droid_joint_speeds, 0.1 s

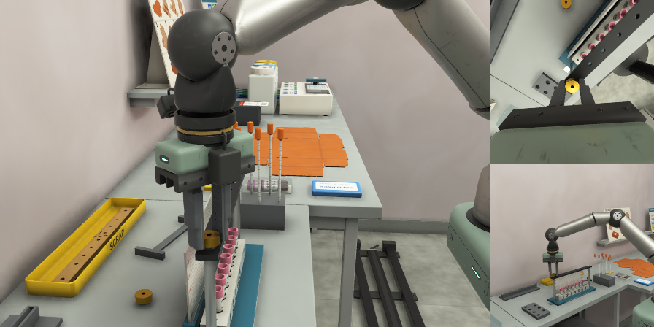R joints -16 42 30 73 -21 71 -90, 549 342 178, 0 0 -100, -69 -73 0, 26. Torso joints 533. Camera 451 895 442, 9 -95 -30, -100 -10 0

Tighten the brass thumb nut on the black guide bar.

[-0.24, -0.08, -0.44, 0.00, 0.32, -0.05, 1.85, 0.80, 0.000]
